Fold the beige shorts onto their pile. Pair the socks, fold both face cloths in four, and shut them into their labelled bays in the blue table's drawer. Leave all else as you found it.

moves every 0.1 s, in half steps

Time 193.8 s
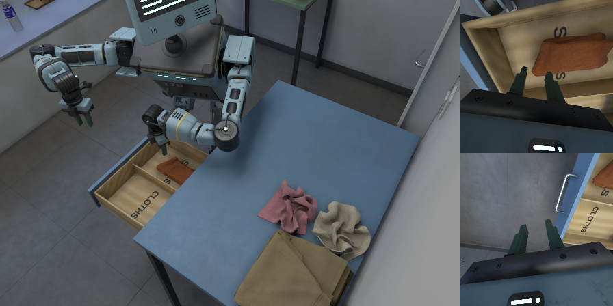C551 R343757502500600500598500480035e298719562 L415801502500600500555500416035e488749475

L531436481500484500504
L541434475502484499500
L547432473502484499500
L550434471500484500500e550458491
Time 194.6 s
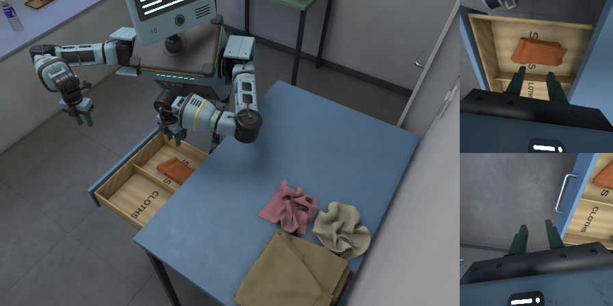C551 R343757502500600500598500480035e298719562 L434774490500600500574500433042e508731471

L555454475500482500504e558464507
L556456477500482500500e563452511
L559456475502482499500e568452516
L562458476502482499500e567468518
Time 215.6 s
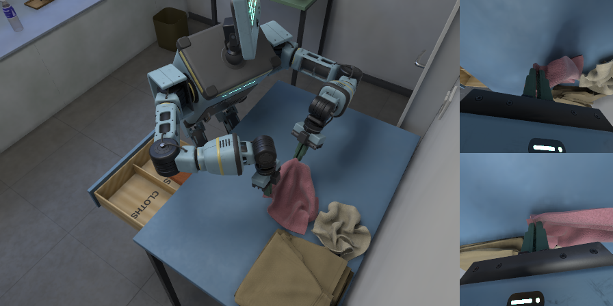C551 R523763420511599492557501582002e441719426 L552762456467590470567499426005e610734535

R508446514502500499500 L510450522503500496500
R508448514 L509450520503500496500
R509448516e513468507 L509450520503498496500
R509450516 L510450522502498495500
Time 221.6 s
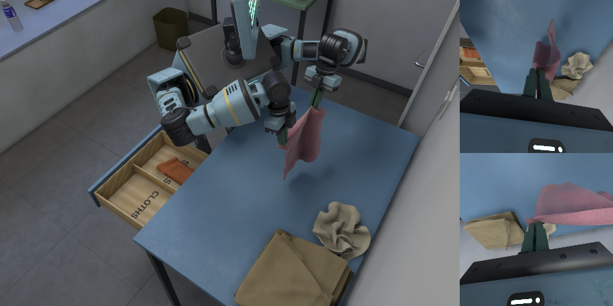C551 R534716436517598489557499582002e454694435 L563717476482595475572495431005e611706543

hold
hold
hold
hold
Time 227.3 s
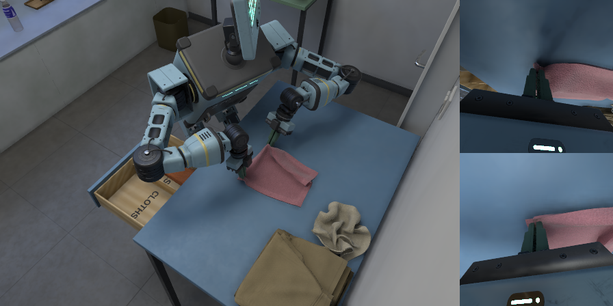C551 R502784452511599492557500582002e426726426 L530784492463587467567500425005e615748551

L500502500
R498504501 L498504501
R498506501 L499506503
R498508501 L499508503
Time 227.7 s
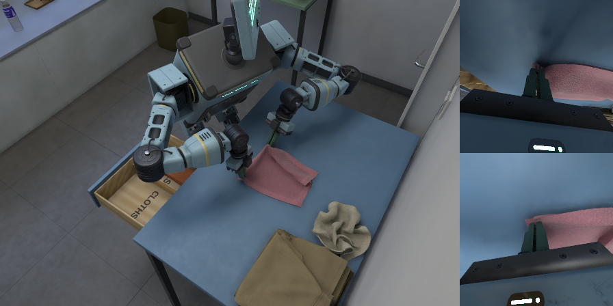C551 R502785452511599492557500582002e426727426 L530785492463587467567500426005e615748551

R498508501 L498510501
R497506499 L498510501
R497506499 L498508501
L498508501
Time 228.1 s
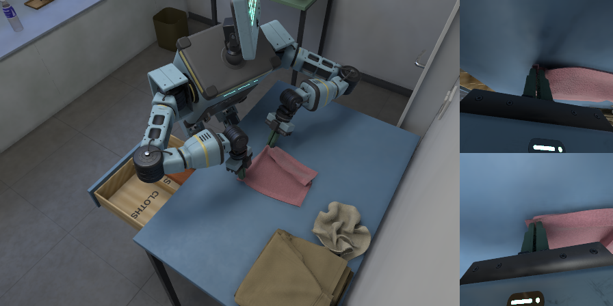C551 R502786452511599492557500582002e425727426 L530786492463587467567500426005e615749551

hold
R500502500 L498508501
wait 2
L500500500500500500500
hold
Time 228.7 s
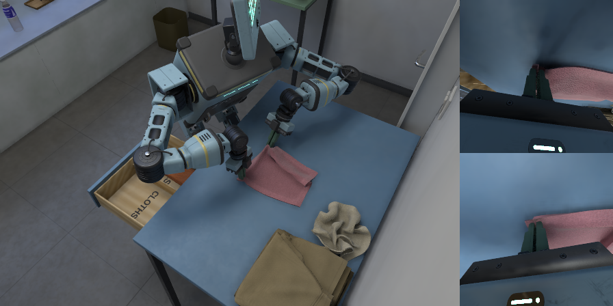C551 R502786452511599492557500582002e425728426 L530786492463586466567499426004e615749551

hold
hold
hold
L500500500
hold
hold
hold
L500500500
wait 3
R499502498500500500530 L500500500500500500528
hold
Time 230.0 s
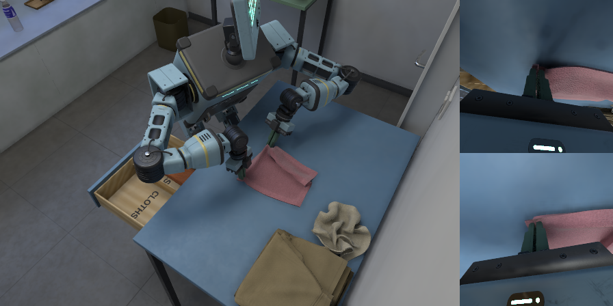C551 R502786452511599492557500582006e425728426 L530785492463587466567500426010e615749551

hold
hold
hold
hold
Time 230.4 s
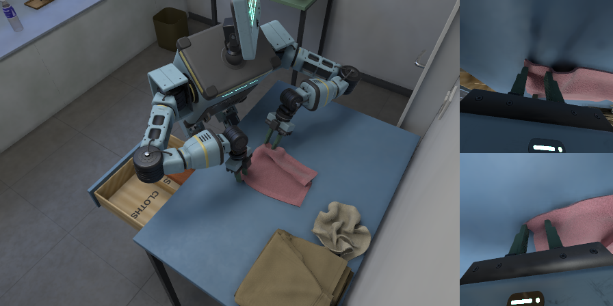C551 R501786452511599492557500582032e425728426 L530786492463587466567500426032e615749551

R500490500 L499496503502498499500
R500478500 L499492507503496496500
R502468499 L503480510504496495500
R502464499 L506470511506494494500
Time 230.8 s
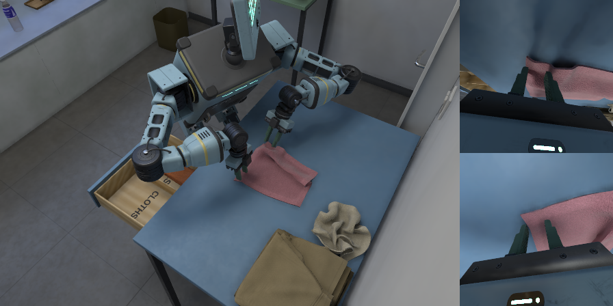C551 R502781452511599492557500582032e425726426 L530782494466588468569500427032e615747550

R504466498 L510468510508490493500
R507470496500500500497 L513472507511484494497
R513476491 L519476501512476493500
R522480486500500500497 L526480493512472493500
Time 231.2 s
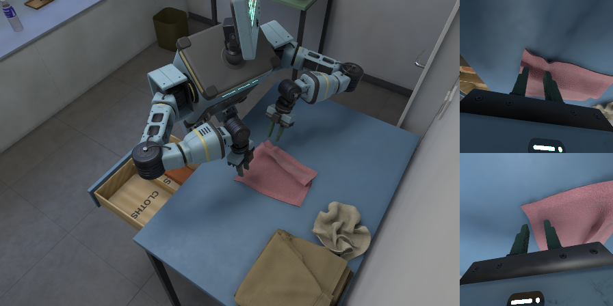C551 R503776451511599492557500582029e426723426 L533777495474592470577501436029e615741547

R529482482 L533482485513470495500
R535484476 L539484479513468495496
R542486473 L543486474513468495500
R547488470500500500496e538490500 L545488469513468495500
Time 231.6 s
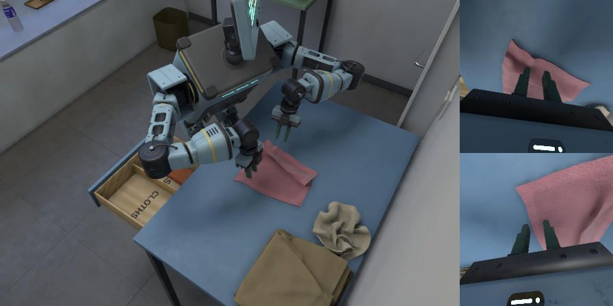C551 R512772446511599492557500582023e432721426 L542773490485596475591503458025e615736544

R549490469e537488501 L547490465514468492500e493476483
R549490469499500498500 L546490464514468492496e493474483
R547492470 L542490464512470493500e490478481
R547498473499500498497 L538496466513470495500e488486477
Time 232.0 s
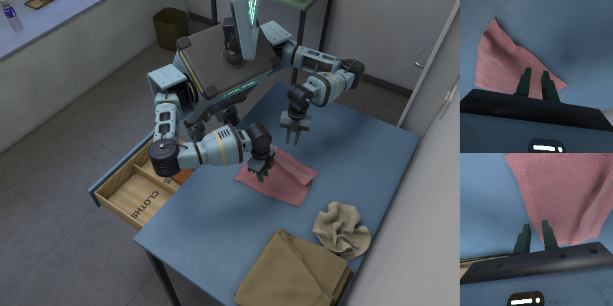C551 R522770439511599492557500582020e440720426 L552771482495598483598502481021e613732541

R543498474 L534496466512468496500
R539500476 L528500467510466497500
R538500477501500497500 L526502468506466499500
R537502480500500496500 L524504469505466502497
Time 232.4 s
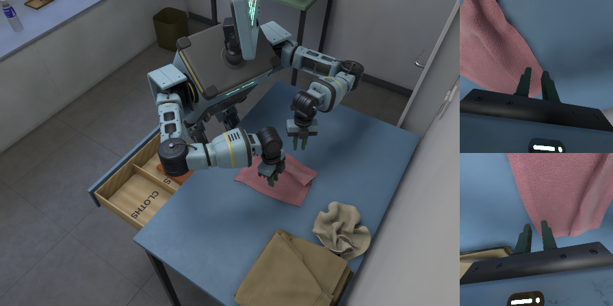C551 R530770434513599493557499582020e447720427 L558771475500599489600501506021e611730536

R535506481500500496500 L525504471504466503500
R536508483500500496497 L523506471505466502500
R535508481 L522508470505466502500
R535508481501500497500 L521510471505466502500
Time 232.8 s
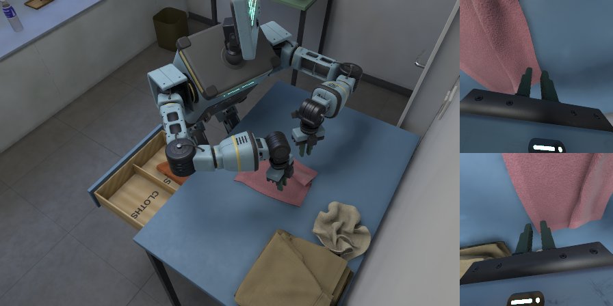C551 R538772430515599493557497582017e453722427 L563773468501600493595501531018e609731533

R536512483502500495500 L521512471504466503500
R534514484 L521514471504466503500
R534516484500500496500 L521516471505466502497
R534516484 L519518472505468502500e490498485
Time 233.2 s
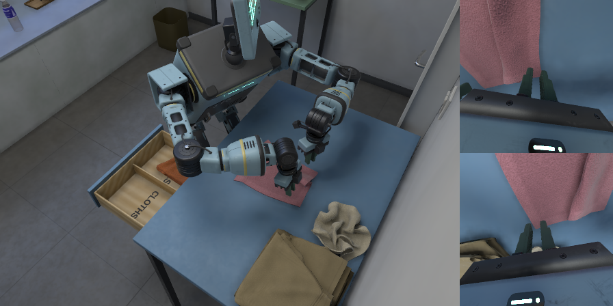C551 R546775426518598494557495582017e458724429 L567776462500600498584501554015e606732530

R531518486501500497500 L518518474503470501500
R526516488501500497500 L515516478503472501500
R522512490 L511514483503478501500
R516510491501500497500 L508512486503484501500
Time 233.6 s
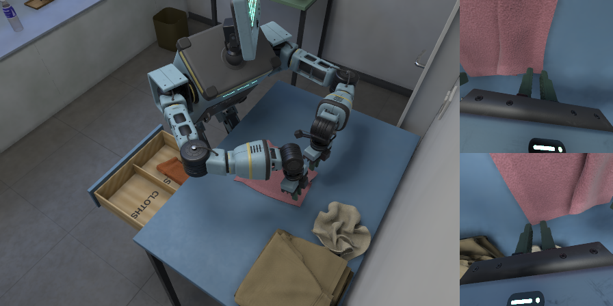C551 R550778424519598494557494582017e463726430 L570779458500600500573500568015e604733527

R509506495 L505506493
R502502499 L502502499500496500500
hold
hold
